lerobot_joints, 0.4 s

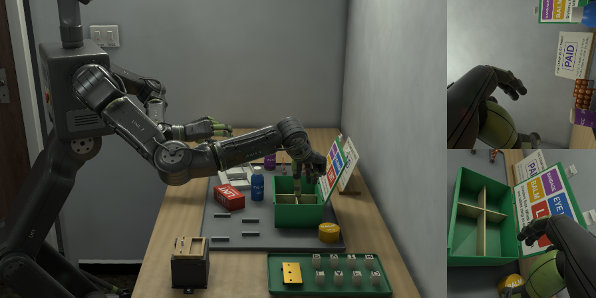R joints 37 55 -14 69 80 -73 -47, 541 -471 149, 7 0 -100, 82 57 5, 72, tips 15 3 124, 24 90 126, 6 90 125, -10 40 66, -21 39 59. L joints 62 12 -110 109 -35 -95 54, 470 -42 165, 88 29 -39, -47 70 -54, 58, tips 15 -10 124, 24 -83 125, 6 -83 125, -10 -40 66, -21 -39 60. Torso joints 447. Base. Camera -183 -1641 778, 36 86 -35, 92 -39 -2
{"right_j1.pos": 36.7, "right_j2.pos": 54.8, "right_j3.pos": -14.2, "right_j4.pos": 68.8, "right_j5.pos": 79.9, "right_j6.pos": -72.5, "right_j7.pos": -46.7, "right_grip.pos": 75, "right_thumb_x.pos": 15.3, "right_thumb_y.pos": 3.2, "right_thumb_z.pos": 124.1, "right_index_x.pos": 24.1, "right_index_y.pos": 89.7, "right_index_z.pos": 125.6, "right_middle_x.pos": 6.4, "right_middle_y.pos": 90.4, "right_middle_z.pos": 125.2, "right_ring_x.pos": -9.7, "right_ring_y.pos": 39.9, "right_ring_z.pos": 65.6, "right_little_x.pos": -21.4, "right_little_y.pos": 39.3, "right_little_z.pos": 59.4, "left_j1.pos": 61.7, "left_j2.pos": 11.5, "left_j3.pos": -109.6, "left_j4.pos": 108.9, "left_j5.pos": -35.1, "left_j6.pos": -95.1, "left_j7.pos": 53.9, "left_grip.pos": 61, "left_thumb_x.pos": 15.3, "left_thumb_y.pos": -10.2, "left_thumb_z.pos": 124.2, "left_index_x.pos": 23.7, "left_index_y.pos": -83.4, "left_index_z.pos": 125.5, "left_middle_x.pos": 6.2, "left_middle_y.pos": -83.5, "left_middle_z.pos": 125.3, "left_ring_x.pos": -10.1, "left_ring_y.pos": -40.2, "left_ring_z.pos": 65.7, "left_little_x.pos": -21.1, "left_little_y.pos": -39.4, "left_little_z.pos": 59.5, "t1.pos": 447.0, "forward.pos": 0.0, "left.pos": 0.0, "turn_left.pos": 0.0}

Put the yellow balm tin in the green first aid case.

{"right_j1.pos": 34.7, "right_j2.pos": 56.5, "right_j3.pos": -13.8, "right_j4.pos": 67.5, "right_j5.pos": 68.1, "right_j6.pos": -64.0, "right_j7.pos": -23.8, "right_grip.pos": 75, "right_thumb_x.pos": 15.4, "right_thumb_y.pos": 3.3, "right_thumb_z.pos": 124.1, "right_index_x.pos": 24.1, "right_index_y.pos": 89.9, "right_index_z.pos": 125.6, "right_middle_x.pos": 6.4, "right_middle_y.pos": 90.6, "right_middle_z.pos": 125.2, "right_ring_x.pos": -9.7, "right_ring_y.pos": 39.8, "right_ring_z.pos": 65.6, "right_little_x.pos": -20.9, "right_little_y.pos": 39.4, "right_little_z.pos": 58.6, "left_j1.pos": 61.7, "left_j2.pos": 11.6, "left_j3.pos": -109.6, "left_j4.pos": 108.9, "left_j5.pos": -35.1, "left_j6.pos": -95.1, "left_j7.pos": 53.9, "left_grip.pos": 61, "left_thumb_x.pos": 15.3, "left_thumb_y.pos": -9.6, "left_thumb_z.pos": 124.0, "left_index_x.pos": 23.6, "left_index_y.pos": -83.6, "left_index_z.pos": 125.5, "left_middle_x.pos": 6.2, "left_middle_y.pos": -83.9, "left_middle_z.pos": 125.2, "left_ring_x.pos": -10.1, "left_ring_y.pos": -40.1, "left_ring_z.pos": 65.6, "left_little_x.pos": -21.5, "left_little_y.pos": -39.5, "left_little_z.pos": 58.9, "t1.pos": 447.0, "forward.pos": 0.0, "left.pos": 0.0, "turn_left.pos": 0.0}
